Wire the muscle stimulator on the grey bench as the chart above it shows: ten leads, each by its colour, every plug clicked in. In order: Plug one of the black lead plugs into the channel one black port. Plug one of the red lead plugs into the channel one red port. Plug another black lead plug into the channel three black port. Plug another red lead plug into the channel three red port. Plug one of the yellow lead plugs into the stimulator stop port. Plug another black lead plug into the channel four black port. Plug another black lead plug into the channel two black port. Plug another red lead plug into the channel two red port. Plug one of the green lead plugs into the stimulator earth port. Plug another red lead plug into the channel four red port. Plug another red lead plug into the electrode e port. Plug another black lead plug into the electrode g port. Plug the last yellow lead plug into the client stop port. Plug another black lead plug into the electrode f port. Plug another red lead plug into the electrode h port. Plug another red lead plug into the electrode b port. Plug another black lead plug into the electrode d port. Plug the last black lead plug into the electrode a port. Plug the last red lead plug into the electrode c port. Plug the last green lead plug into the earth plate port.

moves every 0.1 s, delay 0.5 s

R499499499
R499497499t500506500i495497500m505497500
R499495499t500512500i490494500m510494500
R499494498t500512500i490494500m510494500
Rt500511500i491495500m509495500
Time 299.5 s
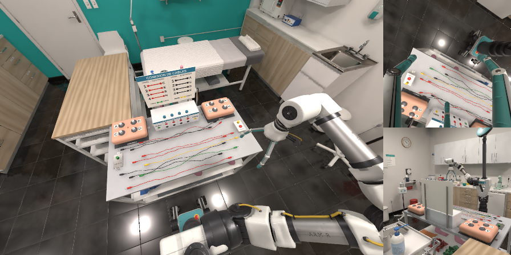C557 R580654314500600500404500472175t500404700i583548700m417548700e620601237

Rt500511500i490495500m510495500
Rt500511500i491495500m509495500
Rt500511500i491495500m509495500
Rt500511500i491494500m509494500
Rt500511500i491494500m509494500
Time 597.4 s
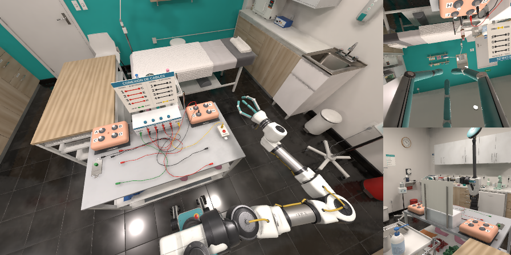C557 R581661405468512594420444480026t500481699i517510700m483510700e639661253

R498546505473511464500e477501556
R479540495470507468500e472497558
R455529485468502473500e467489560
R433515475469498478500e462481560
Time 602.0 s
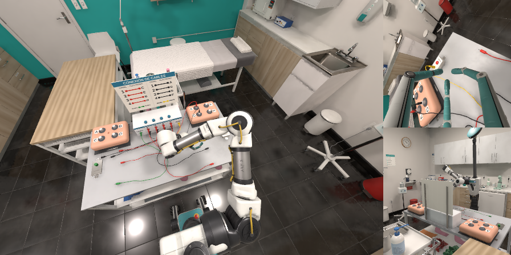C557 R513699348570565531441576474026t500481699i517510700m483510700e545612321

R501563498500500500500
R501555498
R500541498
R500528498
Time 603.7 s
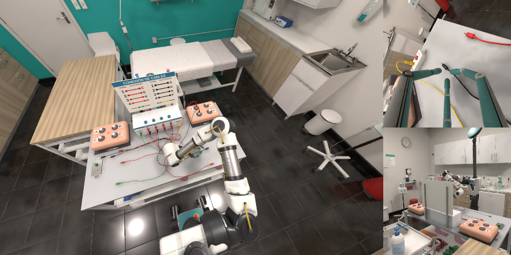C557 R514737348571564530441577474024t500476699i513507700m487508700e533631329

hold
R503501501
R508503503
R516507506
R521509508
R522511508
R519511506
R512511504
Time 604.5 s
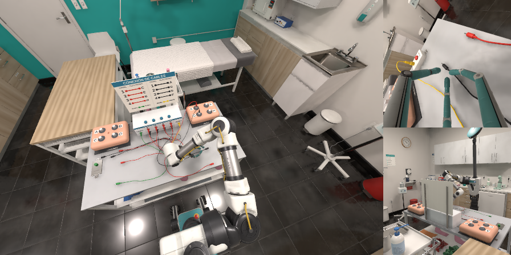C557 R515738349571564530441577474022t500474700i511506700m489506699e534631329

R507510502e503506502
R503508501e498504501
R501506500e498504501
hold
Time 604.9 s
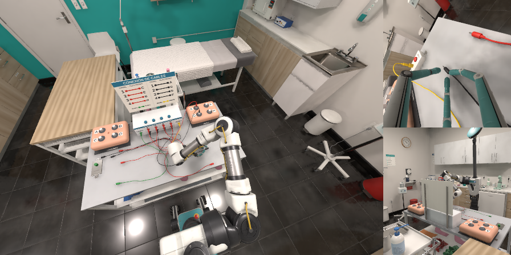C557 R522741351571564530441577474022t500474700i511506700m489506699e539633330

hold
Ri501502500m499502500
Ri501504500m499503501
Ri501505500m498505501
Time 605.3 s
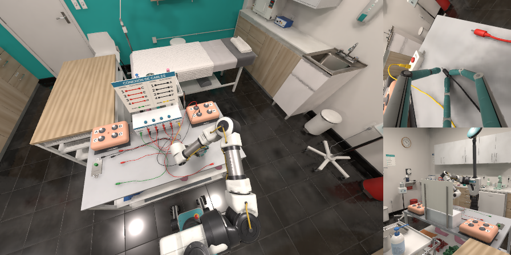C557 R524744352571564530441577474022t500474700i511506700m489506699e539635330

Ri502506501m498506502
Ri502507501m497507502
R499499499i502507502
hold
hold
R499500498
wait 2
Ri498497501m502498501
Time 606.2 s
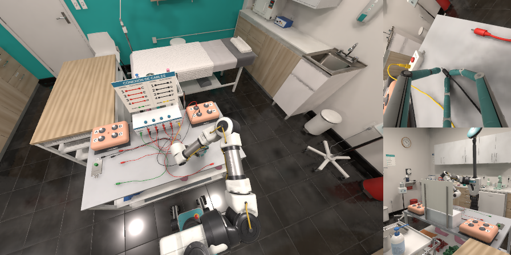C557 R524744352571564530442577474023t500474700i511507699m489507700e539635331

Ri498496501m502497501
Ri499496501
R500499499i497497500m504498500
Ri495498499m505499499
Ri495499499m507499499
Ri492500497m509500497
Ri491501497
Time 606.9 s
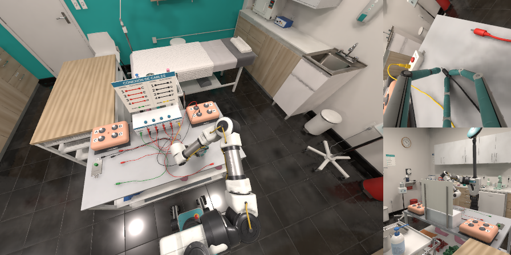C557 R524745352571564530441577474019t500474700i510504700m490504700e539635330

Ri490501497m509501497
Rm509500497
hold
Rm508499498
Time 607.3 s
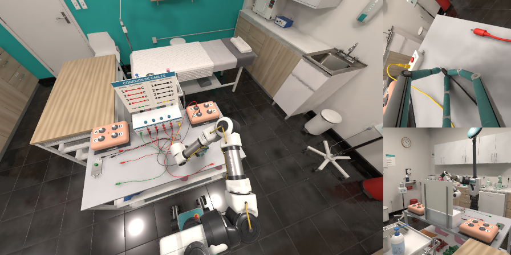C557 R524745352571564530441577474017t500474700i509503701m492504701e539635330

hold
hold
R500497499
R500494500
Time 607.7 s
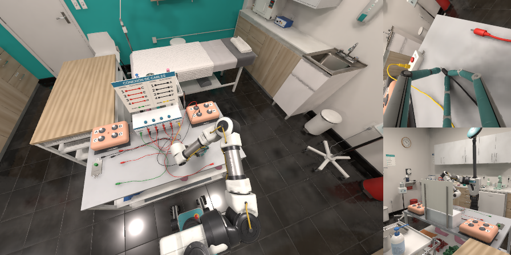C557 R524744352571564530441577474017t500474700i508504700m493505700e539635330

R501484505500501501500
R502475510501503503500
R504467517503506506500
R505464521505509510500
R505468520506510511500
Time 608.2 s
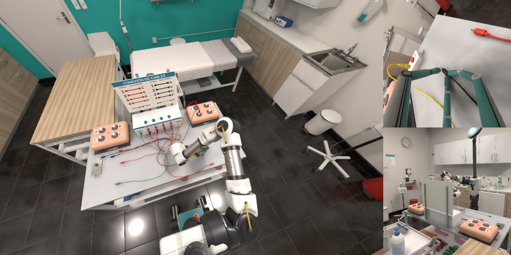C557 R524744352571564530441577474017t500474700i508505700m492505701e540634330

R504475516506509510500
R502484509
hold
R500496501
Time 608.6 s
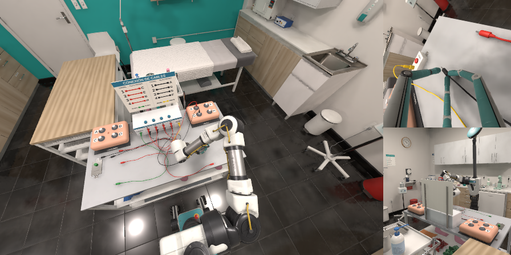C557 R525737356569567529437575478017t500474700i508505700m492505701e547628329

hold
hold
hold
R500496502501502502500
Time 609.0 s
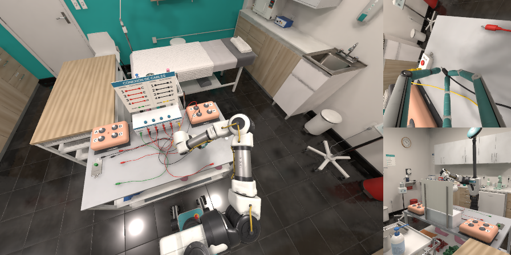C557 R525730361564572526428569488017t500474700i508505700m492505701e553625327

R501492505503504505500
R502485512505507509500
R503479518506510512500e531499495
R504475524508513515500e540503494
R505473527509515517500
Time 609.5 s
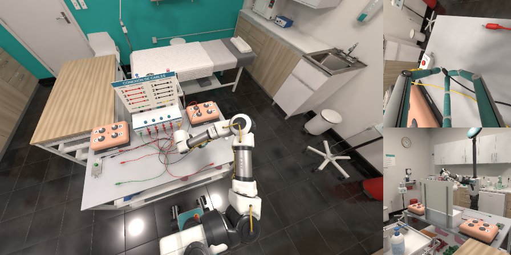C557 R526729361564572526428568489017t500474700i508505700m492505701e554625327

R506473529510516518500
R506472530510516518500
R506473531510516518500
R505475531510515518500
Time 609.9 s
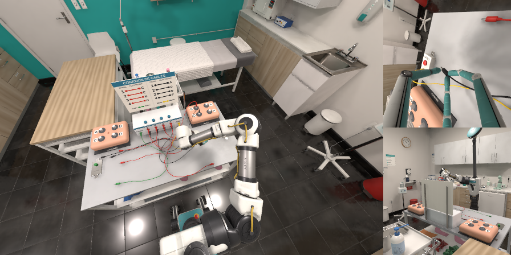C557 R526724367557578525419559501017t500474700i508505700m492505701e562624325

R505476532510515518500
R504477532510515518500
R504478533510516518500
R504480533510516518500e518504494
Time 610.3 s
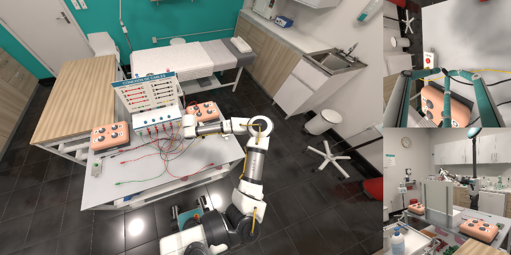C557 R527716377545586524411540522017t500474700i508505700m492505701e573623322

R504481534510516519500e517504494
R504482534510515519500
R504484534510515519500
R504485535510515518500
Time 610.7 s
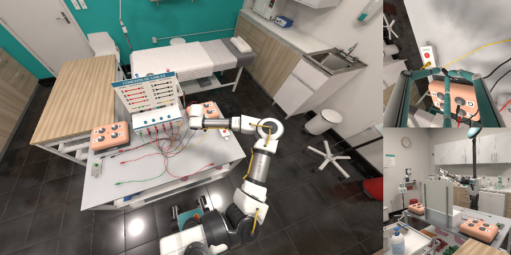C557 R528709388531591527411519541017t500474700i508505700m492505701e581624319

R503487535510516518500
R503488535510516518500
R502489535510516518500
R502492536510516518500e507511500
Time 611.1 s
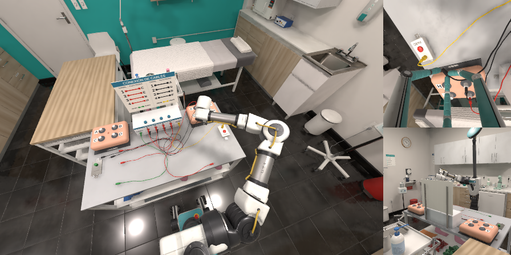C557 R528704400517593533418495557017t500474700i508505700m492505701e586626318

R501494536510515518500e505510501
R501496536510515518500
R500499536510515519500
R500503536510516519500
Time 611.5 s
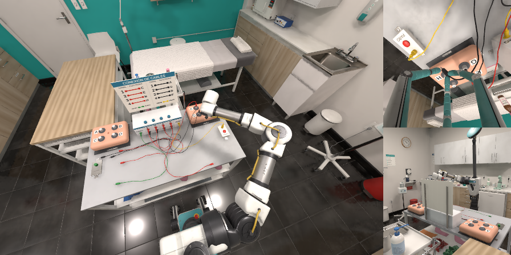C557 R528701412504591540433473569017t500474700i508505700m492505701e590629317

R498508537510515518500
R497513537509514516500
R496517535508511513500
R494520532506508510500e485518513
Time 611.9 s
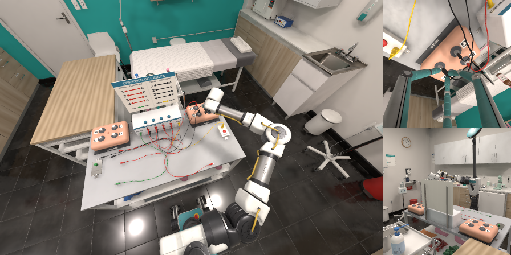C557 R528699426494586550453453575017t500474700i508505700m492505701e591633318

R495518525504505506500
R496514517
R497507508
hold
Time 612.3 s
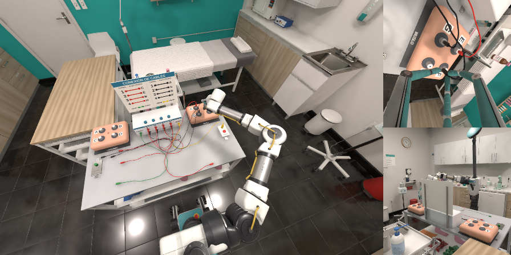C557 R526703439487580559476440576017t500474700i507504700m492505701e590640320

hold
R499499499
hold
hold
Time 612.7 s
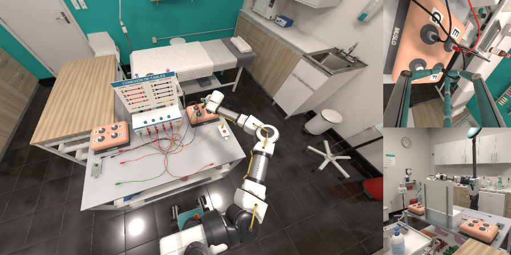C557 R525708446486577562483436575017t500474700i507504700m492505701e586642323

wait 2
R504499504499500501500
R508499510499500502500
R511500513498500503500
R510500513498500503500
R508499510
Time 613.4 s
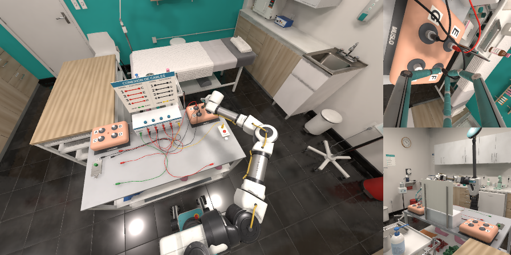C557 R525708446485577562483436575017t500474700i507504700m492505701e585643323

R506500507499501501500
R503501504
R502503501
R501504501500500500500
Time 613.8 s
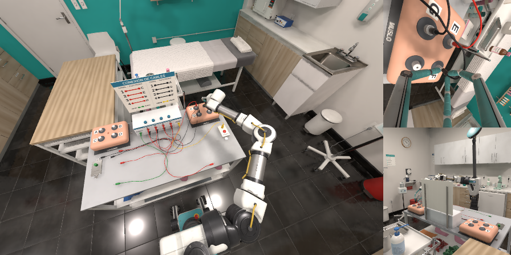C557 R528709450483578561484437576017t500474700i507504700m492505701e584644324

R501504501
R500503502
R499503502
R499503501
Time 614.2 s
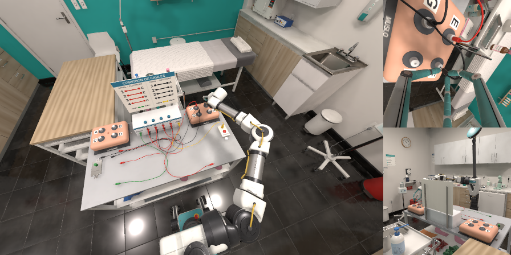C557 R530710452483578560485438577017t500474700i507504700m492505701e582645325

R500504499
R500504498
R499504497
hold
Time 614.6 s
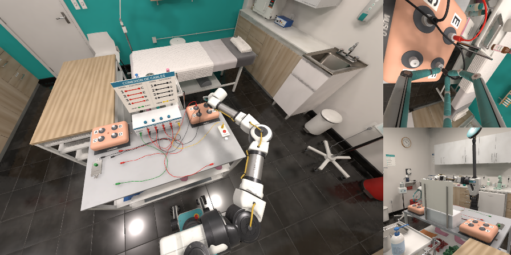C557 R530711453483578560485438577017t500474700i507504700m492505701e581646325

hold
R500502498
hold
hold
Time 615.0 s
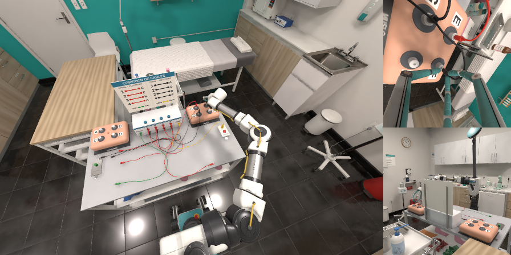C557 R530713454483578560485438577018t500474700i507505700m492506701e581647326

R500503498
R500504498
R500507497
R500508497
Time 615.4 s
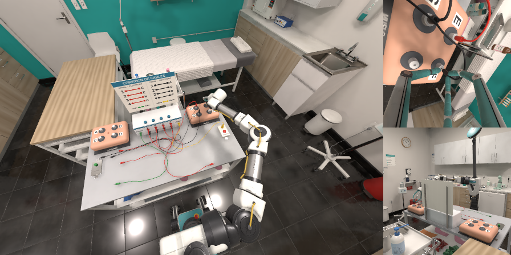C557 R530713454483578560485437577018t500474700i507506700m492507701e581647326

R500510496
R501510496
R501512495e499503501
R501513495
R500514495i491495497m508493497
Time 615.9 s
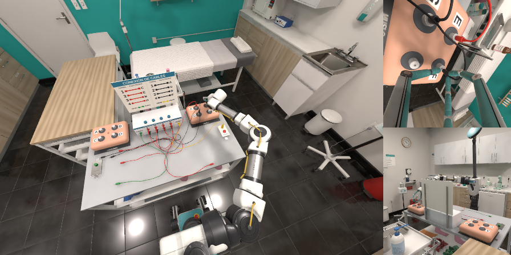C557 R530714454483578560485437577019t500474700i507506700m492508701e582648326

R500514496i491493497
R501514497m505494498
Ri495495498
hold
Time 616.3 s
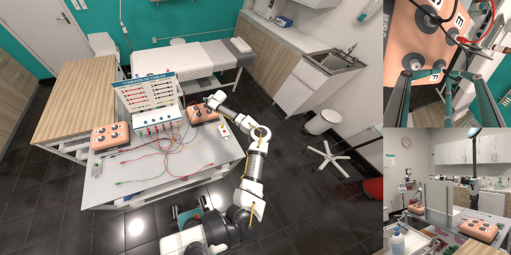C557 R530715454482577561485437576022t500474700i507509700m492511701e582648326

Rm505492498
hold
hold
R500507498t500507500i511499499m491498498
